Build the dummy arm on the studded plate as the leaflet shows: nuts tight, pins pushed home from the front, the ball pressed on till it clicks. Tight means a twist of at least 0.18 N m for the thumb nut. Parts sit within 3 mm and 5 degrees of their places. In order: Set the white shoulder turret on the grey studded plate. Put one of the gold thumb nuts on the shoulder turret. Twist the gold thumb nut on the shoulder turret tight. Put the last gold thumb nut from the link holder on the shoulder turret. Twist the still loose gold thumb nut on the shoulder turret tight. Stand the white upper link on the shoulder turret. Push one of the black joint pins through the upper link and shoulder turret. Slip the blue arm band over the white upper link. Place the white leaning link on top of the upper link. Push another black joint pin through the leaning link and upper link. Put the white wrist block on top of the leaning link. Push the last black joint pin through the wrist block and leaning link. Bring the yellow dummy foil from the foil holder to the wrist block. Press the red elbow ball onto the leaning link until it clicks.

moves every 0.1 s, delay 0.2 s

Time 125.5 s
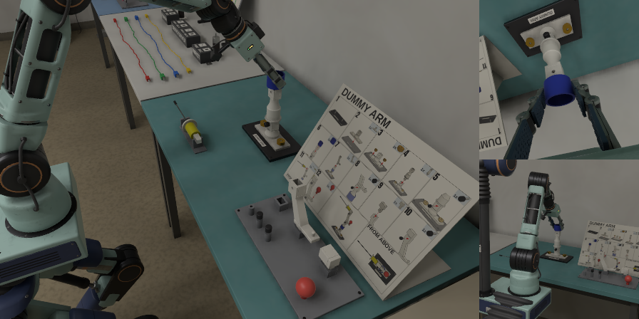C540 R525626491558579521466500594050e424544418

R500504500
hold
hold
R500500500
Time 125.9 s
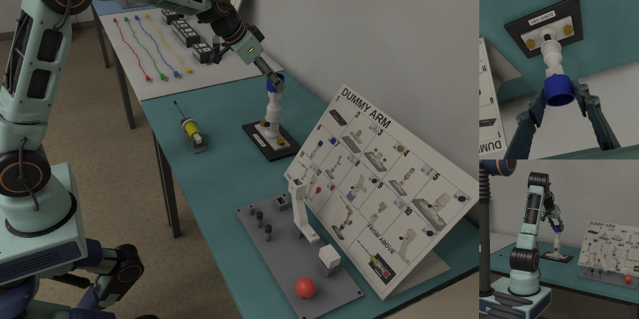C540 R525628491558579521466500594050e424544419

hold
R500502500
R500512500
R500524500
R500530500500500499500
R500530501
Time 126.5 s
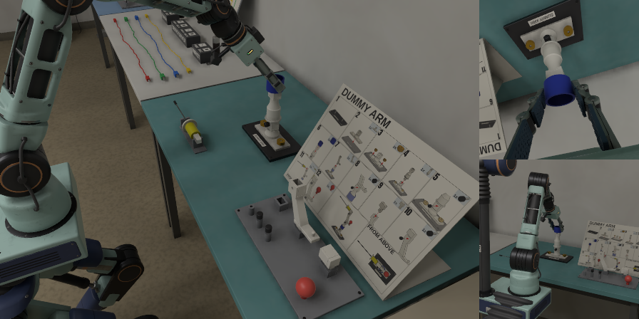C540 R525630491558579521466499594050e425544419

R500526500
R500522499
R500520500
R500518500
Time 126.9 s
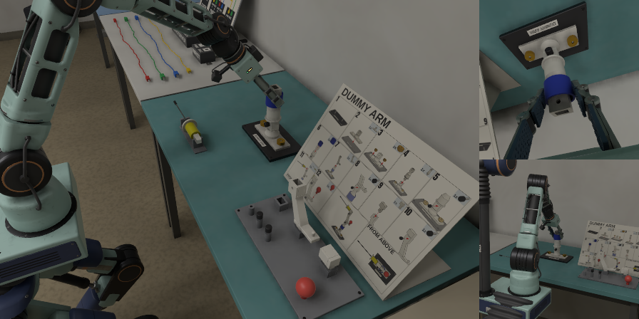C540 R525642491558578521466500594050e427547423

R500517500
R500514500
R500508500
hold
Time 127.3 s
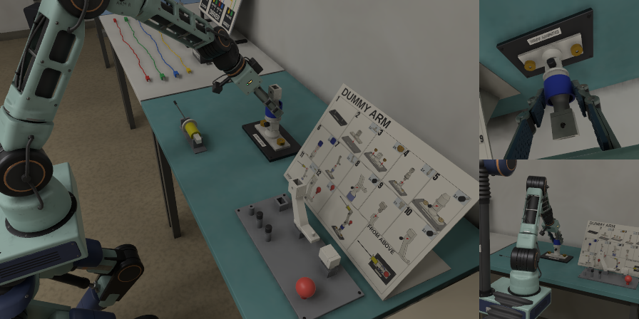C540 R525650491558578521466500594050e428549427

R499500500
hold
R500500500500500500514
hold
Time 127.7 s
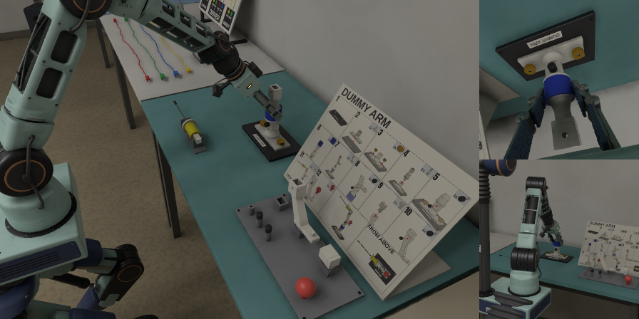C540 R525652491558578521466500594050e428549428

hold
hold
hold
hold
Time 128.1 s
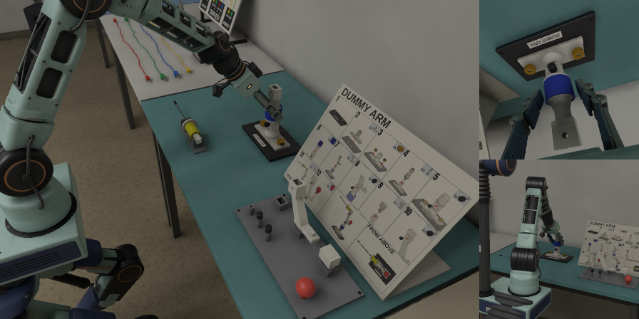C540 R525652491558578521466500594064e428549428

R496495499
R492489497
R485480494
R480473491500500500484
R477469485
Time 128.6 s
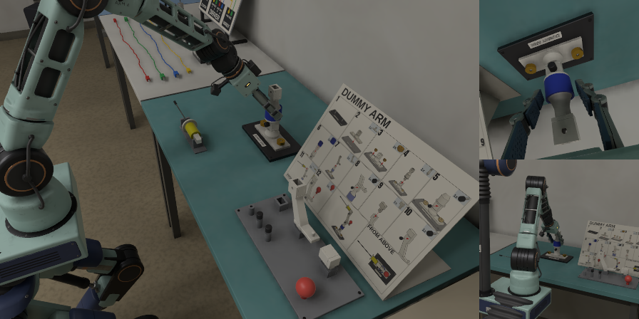C540 R523650490558578521466500594064e427548427

R479471478
R482475468
R487481459499499500500
R491486454
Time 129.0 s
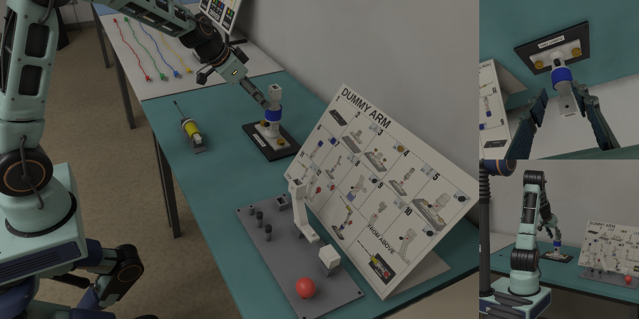C540 R514638484559578522466500594048e416540417

R495489451499499501500
R498492449499499501500
R501494448499499500500
R502496449499499500500
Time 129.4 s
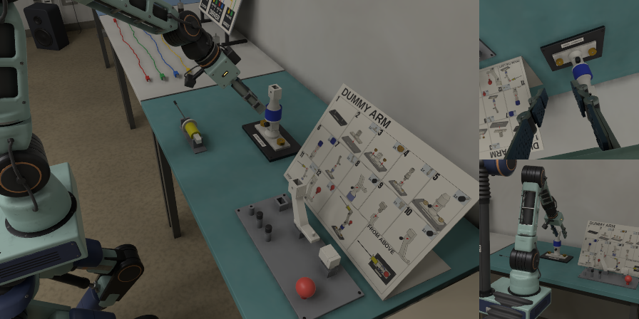C540 R510631465559578522464500593048e406535404

R503498449498499500500
R505500449498499500500
R507501449499499500500
R509503449499498500500
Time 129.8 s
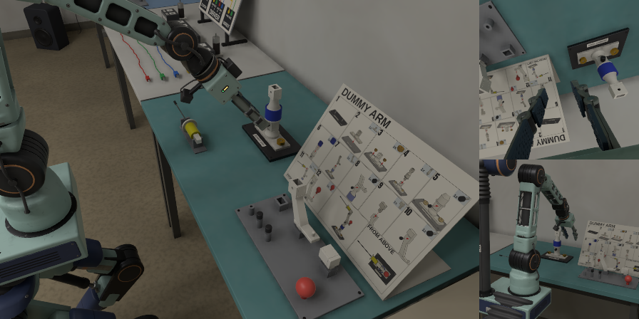C540 R511629442559578522463502593048e398533398

R510504449
R512507451499499500500
R515509454498499499500
R519514459498499499500
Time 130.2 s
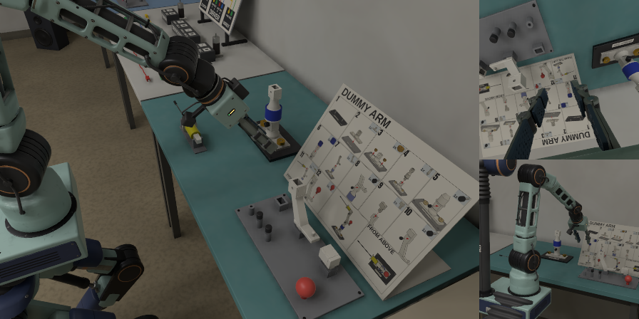C540 R515630420558578522461502592048e397533395

R520517466
R517516478499499500500
R511511489
R506505496
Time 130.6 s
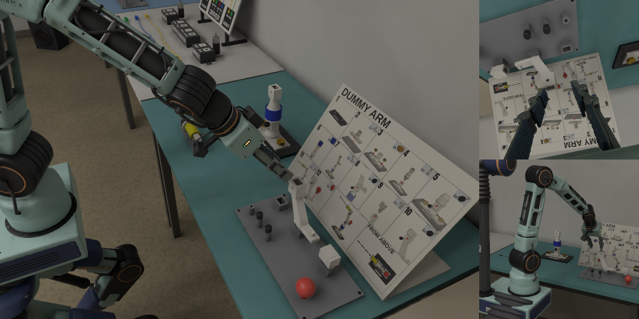C540 R522635402558578522460504592048e407534394

hold
hold
hold
hold
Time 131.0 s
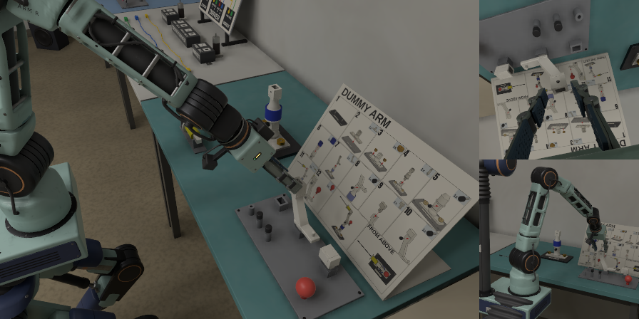C540 R526638399558578522459505591048e411536393

R504506502
R509512504
R513517505
R513517504
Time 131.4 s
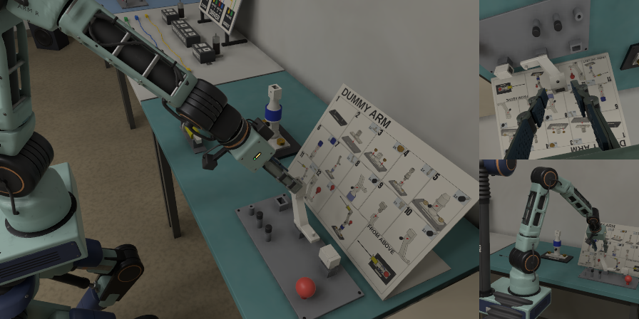C540 R526639400559578522459505591048e412536393

R510514503
R506509502
R503504501
hold
